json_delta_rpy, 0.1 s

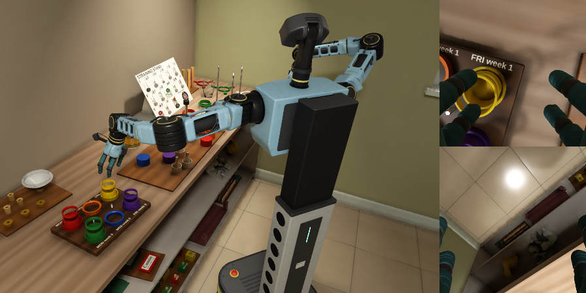R 394 -263 284, 0 0 -100, 0 100 0, 112, tips 19 -66 131, 19 66 131, -19 66 131, -19 -66 131. L 318 650 133, 17 24 -96, 79 -62 -1, 62, tips 18 39 131, 19 -39 131, -19 -39 131, -19 39 131. Base. Camera -860 782 927, 76 -40 -51, -43 -90 6

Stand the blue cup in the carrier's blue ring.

{"left": {"position": {"x": 15.9, "y": -17.2, "z": -0.2}, "rotation": {"roll": 0.3, "pitch": 0.0, "yaw": -0.3}}}
